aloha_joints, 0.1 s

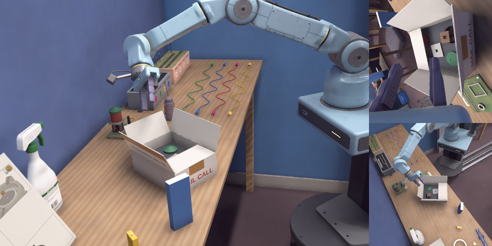R joints 12 59 5 54 21 85 114, 758 26 177, 15 72 -67, 32 -68 -66, 42. Torso joints 471. Base. Camera 928 1112 642, -23 -87 -44, -95 29 -8
[0.205, 1.025, 0.089, 0.948, 0.372, 1.490, 1.987, 0.58, 0.471, 0.000, 0.000, 0.000]

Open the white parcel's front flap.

[0.117, 0.948, 0.074, 1.086, 0.336, 1.370, 2.047, 0.58, 0.470, 0.000, 0.000, -0.001]
